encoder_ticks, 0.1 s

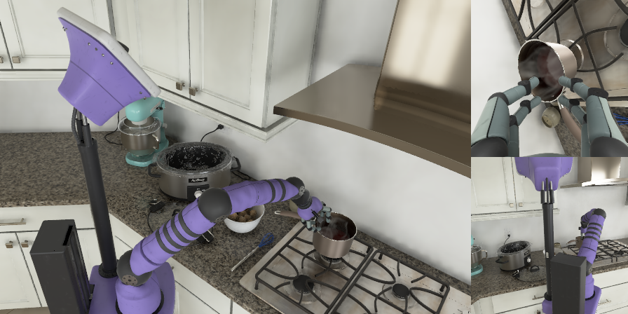R joints 12 39 44 82 138 -36 23, 728 188 1129, 55 20 -81, -76 -28 -59, 31, tips 18 -24 146, 18 23 147, -18 23 147, -18 -23 147. Torso joints 589. Camera 248 -919 2159, 11 83 -55, 99 -11 4
2190,2487,2546,2979,3623,1639,2312,31,18,-24,146,18,23,147,-18,23,147,-18,-23,147,589

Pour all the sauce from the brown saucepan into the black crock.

2180,2508,2532,2980,3610,1646,2319,26,18,-20,145,18,17,145,-18,17,145,-18,-17,145,589
